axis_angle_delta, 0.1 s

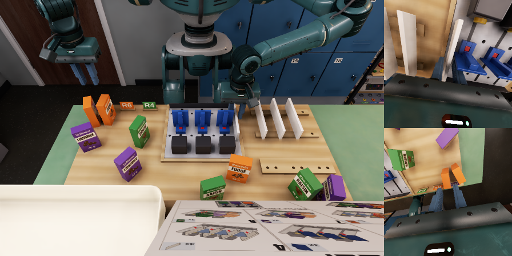R 400 -331 1044, -1 0 -100, 0 -100 0, 26. L 417 112 909, 0 0 -100, -1 -100 0, 21. Base. Camera 929 -23 1447, -65 -1 -76, 0 100 -1

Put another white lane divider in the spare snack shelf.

right position: 0.0 0.0 0.0
left position: 0.1 0.4 4.0; rotation: -0.88 -0.21 0.42 0.1
base: 0.0 0.0 0.0
